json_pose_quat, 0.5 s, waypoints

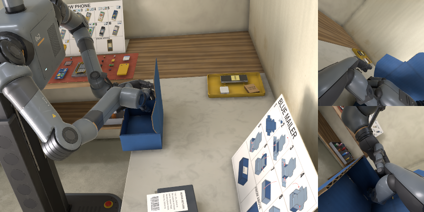R 422 133 838, 28 29 -91, -13 96 26, 4, tips 16 40 121, 25 60 123, 6 61 123, -14 65 120. L 417 161 898, 74 -67 -8, -67 -74 1, 96, tips 17 13 122, 29 -102 125, 6 -107 125, -18 -107 121. Base. Camera 660 -1117 1686, -13 82 -55, 99 9 -10
{"right": {"position": [0.422, 0.133, 0.838], "rotation": [0.152, -0.046, 0.977, 0.142], "gripper": 0.004, "thumb": [0.016, 0.040, 0.121], "index": [0.025, 0.060, 0.123], "middle": [0.006, 0.061, 0.123], "ring": [-0.014, 0.065, 0.120]}, "left": {"position": [0.417, 0.161, 0.898], "rotation": [0.245, 0.688, -0.263, 0.631], "gripper": 0.096, "thumb": [0.017, 0.013, 0.122], "index": [0.029, -0.102, 0.125], "middle": [0.006, -0.107, 0.125], "ring": [-0.018, -0.107, 0.121]}, "base": [0.000, 0.000, 0.000]}

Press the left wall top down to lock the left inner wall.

{"right": {"position": [0.422, 0.137, 0.837], "rotation": [0.153, -0.046, 0.977, 0.142], "gripper": 0.000, "thumb": [0.020, 0.062, 0.111], "index": [0.024, 0.043, 0.117], "middle": [0.006, 0.051, 0.120], "ring": [-0.014, 0.060, 0.120]}, "left": {"position": [0.417, 0.161, 0.897], "index": [0.029, -0.105, 0.124]}}
